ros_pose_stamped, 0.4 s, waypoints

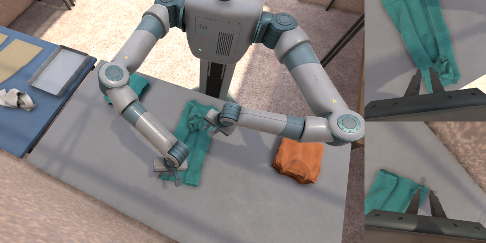R 714 -60 89, 22 -25 -94, 37 -87 31, 28. L 441 81 97, -7 -25 -97, -27 -93 26, 27. Base. Camera 793 110 979, -37 -18 -91, -32 95 -6
right_pose: {position: {x: 0.7138, y: -0.0602, z: 0.0888}, orientation: {x: 0.965, y: 0.203, z: 0.083, w: 0.146}}
right_gripper: {position: 0.0280}
left_pose: {position: {x: 0.4414, y: 0.0806, z: 0.0973}, orientation: {x: 0.981, y: -0.140, z: -0.019, w: 0.131}}
left_gripper: {position: 0.0273}
base: {forward: 0.0000, left: 0.0000, turn_left: 0.000}

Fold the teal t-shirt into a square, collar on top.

right_pose: {position: {x: 0.7221, y: -0.0867, z: 0.0965}, orientation: {x: 0.888, y: 0.454, z: 0.041, w: 0.065}}
right_gripper: {position: 0.0310}
left_pose: {position: {x: 0.5394, y: 0.0972, z: 0.1057}, orientation: {x: 0.931, y: -0.350, z: -0.021, w: 0.102}}
left_gripper: {position: 0.0327}
base: {forward: 0.0001, left: 0.0001, turn_left: 0.000}
